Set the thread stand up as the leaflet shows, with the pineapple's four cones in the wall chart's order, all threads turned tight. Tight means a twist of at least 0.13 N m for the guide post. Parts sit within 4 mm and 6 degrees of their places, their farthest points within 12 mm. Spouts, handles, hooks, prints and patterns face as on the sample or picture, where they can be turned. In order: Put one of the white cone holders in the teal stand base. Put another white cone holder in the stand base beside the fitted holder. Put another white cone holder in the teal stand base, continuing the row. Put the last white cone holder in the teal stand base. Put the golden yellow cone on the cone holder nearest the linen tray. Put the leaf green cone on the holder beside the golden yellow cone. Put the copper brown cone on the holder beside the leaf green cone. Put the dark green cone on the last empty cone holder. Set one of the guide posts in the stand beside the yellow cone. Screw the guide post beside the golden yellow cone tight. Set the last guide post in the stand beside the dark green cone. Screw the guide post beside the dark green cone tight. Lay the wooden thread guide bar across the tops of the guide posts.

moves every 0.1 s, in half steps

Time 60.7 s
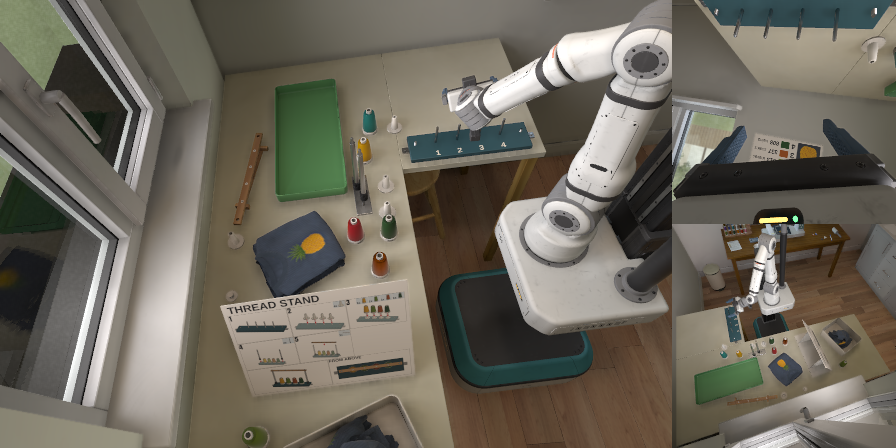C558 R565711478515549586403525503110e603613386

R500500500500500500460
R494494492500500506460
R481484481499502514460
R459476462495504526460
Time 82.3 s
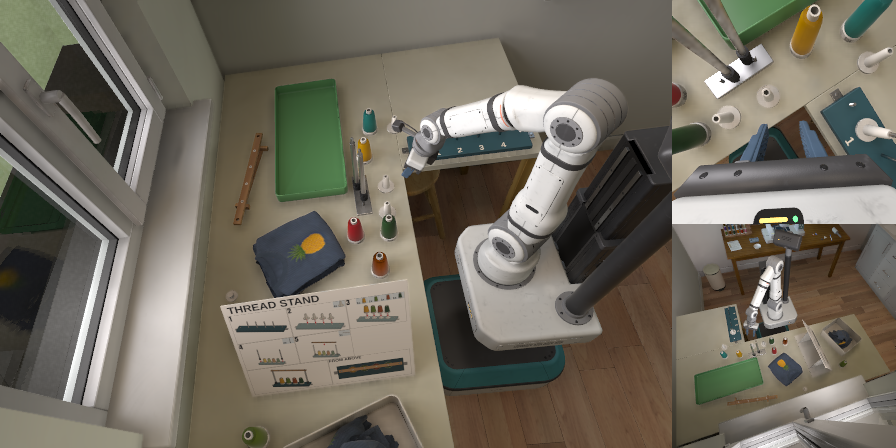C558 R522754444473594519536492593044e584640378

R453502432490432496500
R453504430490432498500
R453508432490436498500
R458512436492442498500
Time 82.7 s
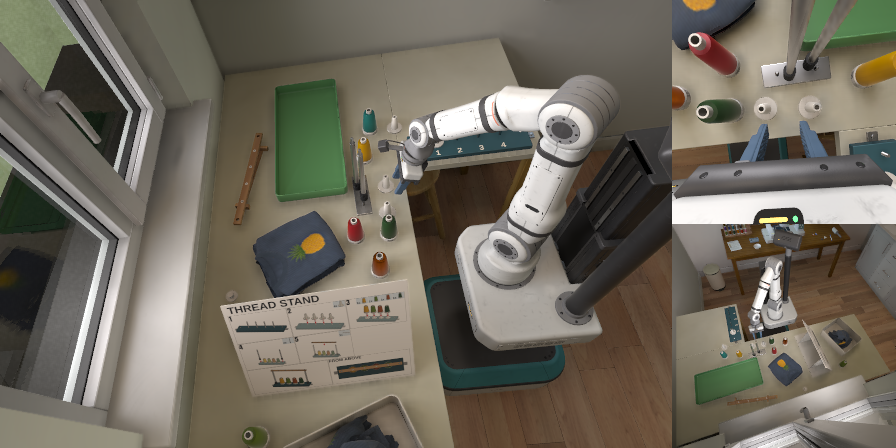C558 R512755430470596500492498600044e583640380

R464516445494454500500
R475518461494466500500
R483518477496478500500
R490514488498486500500
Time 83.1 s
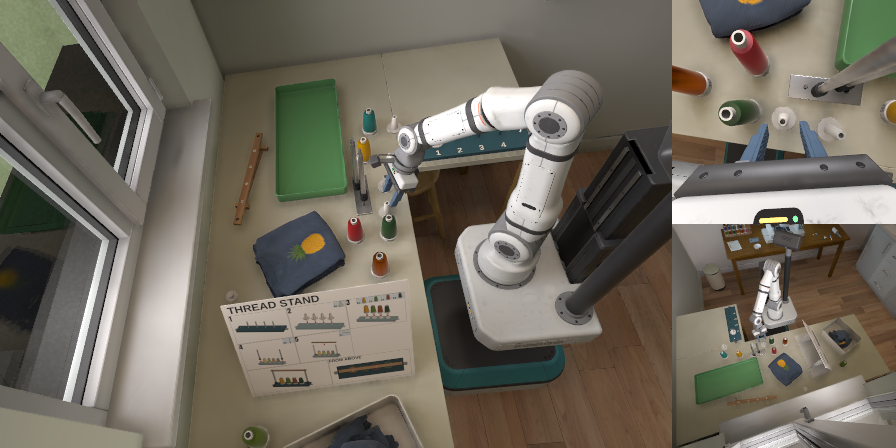C558 R507759423472595491470500596044e578640384

R496508494
R500504498
R500504500500498500500
hold
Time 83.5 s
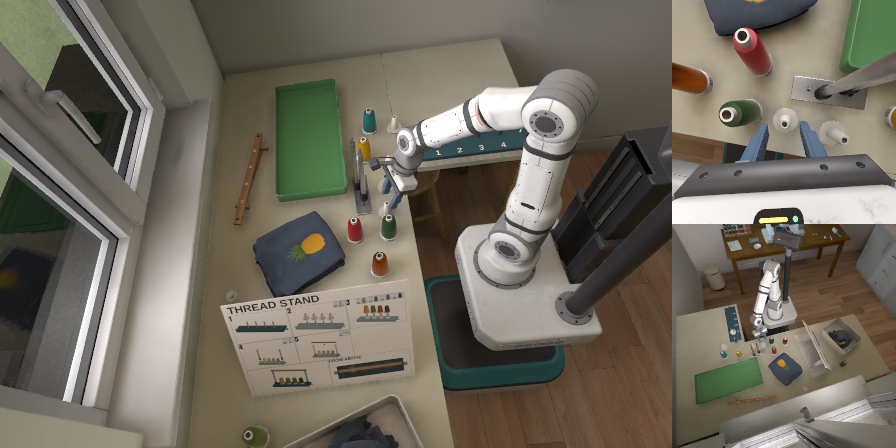C558 R507760423472595490468500595044e577640385

hold
hold
R498516500
R496534498
R492550496
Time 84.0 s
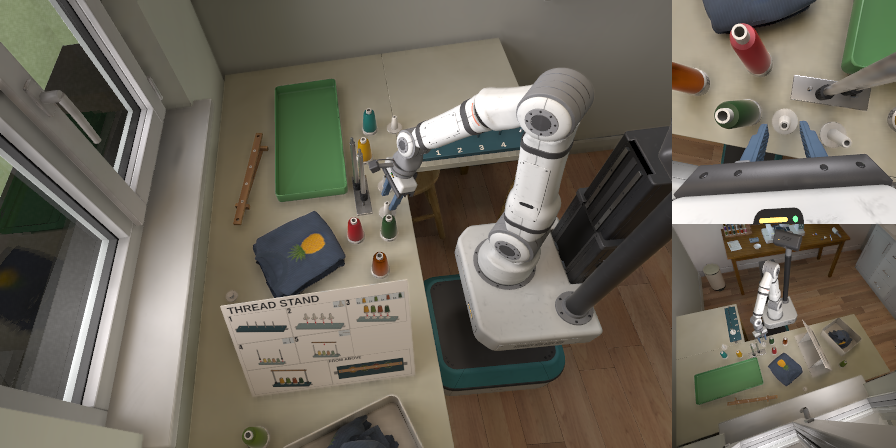C558 R507763422472595490468501595044e574640387

R492554498
R494544498
R496532498
R498516498
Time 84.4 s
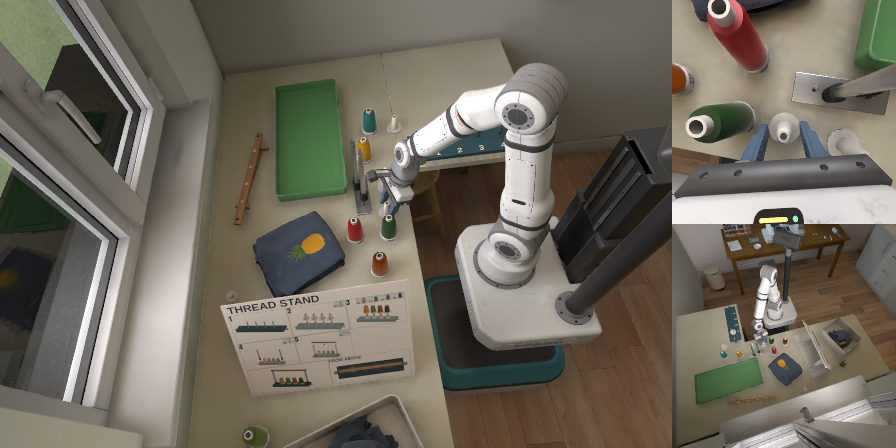C558 R505772422472595490468500595044e567642392

R498510500
R498504500
hold
R500502500
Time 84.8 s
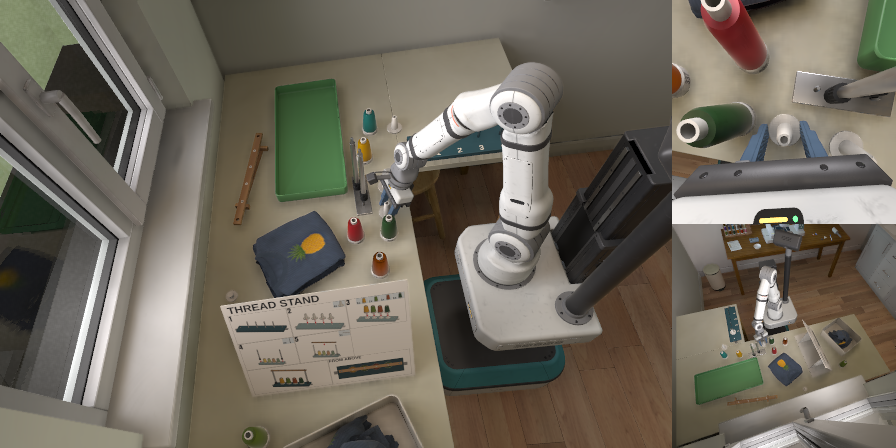C558 R505773422472595490468500595044e565642393

hold
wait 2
R500498500500500500474
hold
hold
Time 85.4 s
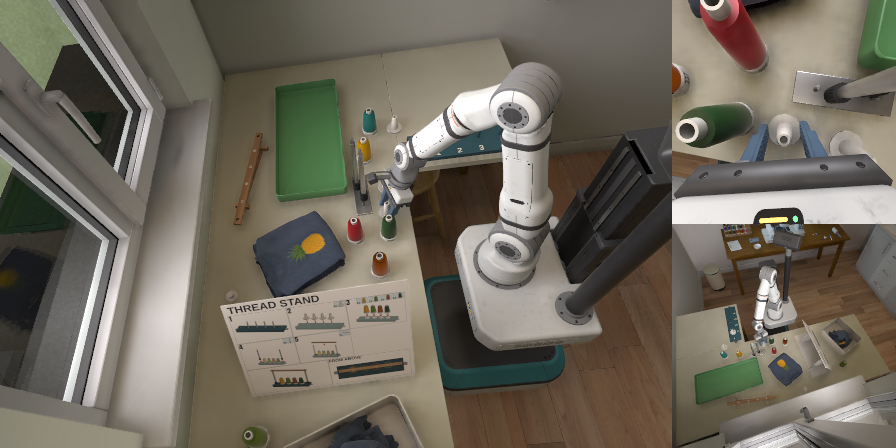C558 R505773422472595490468500595040e565642393

hold
hold
hold
hold
hold
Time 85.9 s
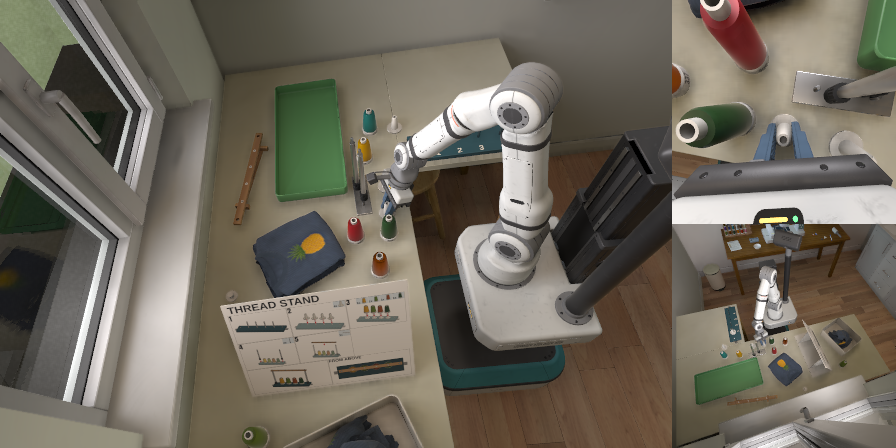C558 R505773422472595490468500595021e565642393

R500492500500500500496
R500476500
R508458508500506500500
R521446523500518500500
